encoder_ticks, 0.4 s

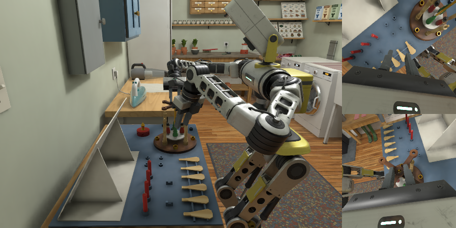R joints 81 48 -73 106 -66 61 -37, 432 -51 229, 0 74 -67, 100 -1 0, 25. L joints 72 59 -54 120 -91 92 8, 413 195 218, 22 -26 -94, -77 -64 0, 33. Torso joints 370. Base. Camera 461 1005 562, -1 -94 -35, -100 1 0
2964,2597,1217,3259,1297,2743,1623,25,2871,2717,1432,3418,1015,3098,2145,33,370,0,0,2048

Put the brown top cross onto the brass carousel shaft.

2921,2600,1201,3263,1270,2711,1598,0,2871,2718,1432,3418,1015,3098,2145,33,370,0,0,2048
